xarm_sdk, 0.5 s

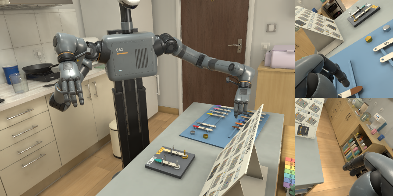R 480 -301 324, 0 1 -100, 100 0 0, 96, tips 17 -13 122, 29 106 123, 6 107 125, -18 107 121. L 425 462 80, 1 -1 -100, -75 66 -1, 14, tips 17 -25 124, 25 -68 124, 6 -44 75, -13 -40 66. Base. Camera 1334 -259 596, -91 24 -34, 28 96 -7
right.set_servo_cartesian([479.9, -301.2, 324.4, -179.9, -0.3, 90.0])
right.set_gripper_position(850)
right.move_thumb(16.9, -12.7, 121.9)
right.move_index(29.1, 106.0, 123.5)
right.move_middle(5.6, 107.0, 124.6)
right.move_ring(-18.0, 106.8, 121.1)
left.set_servo_cartesian([425.3, 462.4, 80.3, -179.5, 0.0, -131.4])
left.set_gripper_position(128)
left.move_thumb(16.8, -24.7, 123.8)
left.move_index(25.4, -67.6, 124.5)
left.move_middle(5.6, -43.8, 74.5)
left.move_ring(-13.1, -40.2, 66.4)
base.move(0.0, 0.0, 0.0)

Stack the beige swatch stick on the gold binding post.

right.set_servo_cartesian([479.9, -301.4, 324.4, -179.9, -0.3, 90.0])
right.move_thumb(16.8, -12.7, 121.9)
left.set_servo_cartesian([405.9, 573.1, 66.8, -179.6, 0.1, -133.2])
left.set_gripper_position(131)
left.move_thumb(16.9, -24.8, 123.9)
left.move_middle(5.6, -43.8, 74.6)
left.move_ring(-13.1, -40.2, 66.5)
base.move(0.0, 0.1, 0.0)
